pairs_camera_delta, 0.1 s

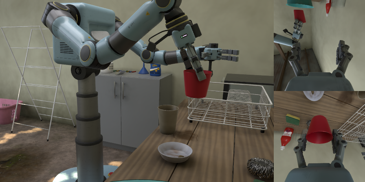R 179 -45 649, 42 89 17, 8 -22 97, 76. L 331 -139 887, -6 22 -97, 100 2 -6, 104. Camera 348, 0 -98 -21

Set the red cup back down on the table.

R: position x=-35 y=+25 z=-32 rotation rx=-0.1 ry=+0.0 rz=+0.1 grip=-2 | L: position x=+0 y=+0 z=+0
